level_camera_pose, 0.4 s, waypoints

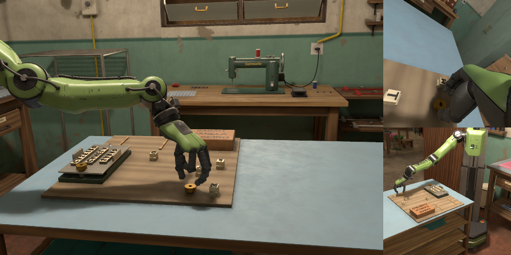R -12 356 821, -3 100 -4, 80 0 -61, 38, tips 15 21 125, 23 73 125, 6 73 126, -10 41 66. Base. Camera 407, -1 27 96, 100 3 0
R497589455497600496580500439038t500500500i500500500m500500500r500500500 B500500500

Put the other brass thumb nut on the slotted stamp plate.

R497595455497600496582500443038i500500501
